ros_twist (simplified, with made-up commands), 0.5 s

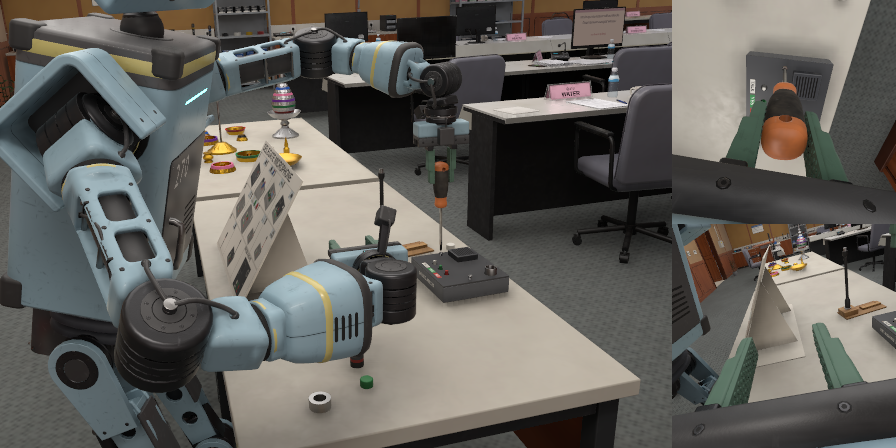R 382 -130 221, -24 97 -5, 97 24 0, 50. L 580 265 223, 1 -3 -100, 98 17 0, 32. Base. Camera 387 -1139 608, -3 94 -33, 100 2 -4

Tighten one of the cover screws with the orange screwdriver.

right_twist: {linear: {x: 0.000, y: 0.000, z: 0.000}, angular: {x: 0.00, y: 0.00, z: 0.00}}
right_gripper: {position: 0.050}
left_twist: {linear: {x: -0.004, y: -0.003, z: 0.000}, angular: {x: -0.01, y: 0.02, z: 2.13}}
left_gripper: {position: 0.001}
cmd_vel: {linear: {x: 0.000, y: 0.000}, angular: {z: 0.000}}
